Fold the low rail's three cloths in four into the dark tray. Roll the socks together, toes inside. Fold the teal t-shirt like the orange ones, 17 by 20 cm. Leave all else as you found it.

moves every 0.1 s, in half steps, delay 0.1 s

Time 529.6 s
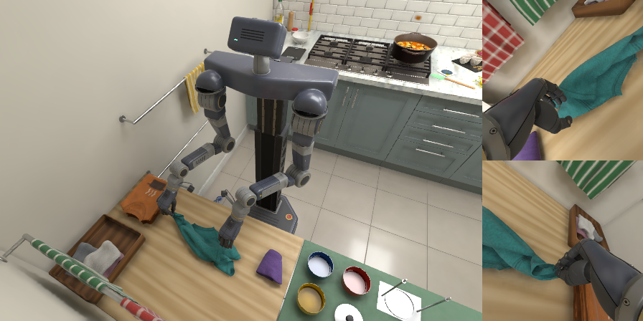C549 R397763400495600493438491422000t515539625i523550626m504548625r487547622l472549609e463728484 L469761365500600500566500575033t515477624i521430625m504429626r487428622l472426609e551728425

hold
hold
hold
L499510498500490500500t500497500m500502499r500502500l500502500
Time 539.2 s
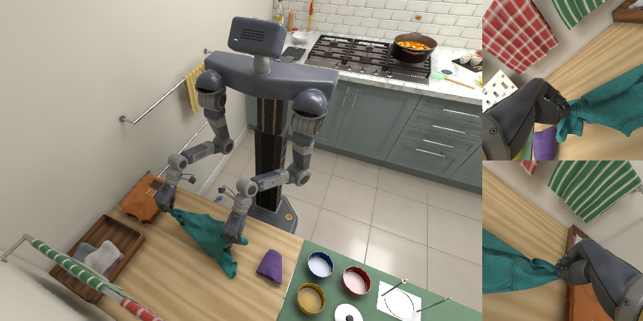C549 R401746394491598485449482416000t515539625i523550626m504548625r487547622l472549609e461728481 L473747358493599485544517588000t515461625i521448626m504449625r487453622l472451609e552728426

hold
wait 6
R502494500 L502494499
R498472491495500503500 L501472490495500503500
R494450482493498504500 L497450481491500504500
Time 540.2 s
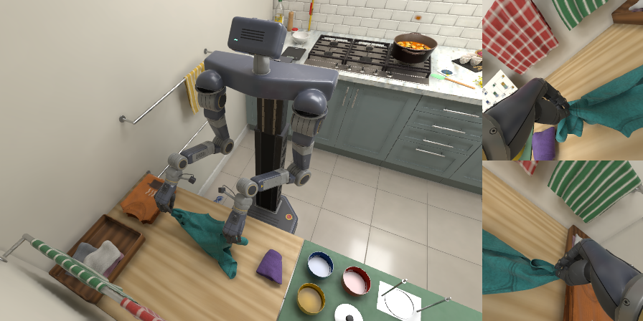C549 R401745393491598484449482416000t515539625i523550626m504548625r487547622l472549609e461728481 L473746358492598484544518588000t515461625i521448626m504449625r487453622l472451609e552728426

R493440478490496506500 L495440478491500504500
R493440478490496506500 L495438478490500506500
R493440478490496506500 L495438478488500505500
R493438478490496506500 L496438476488498505500
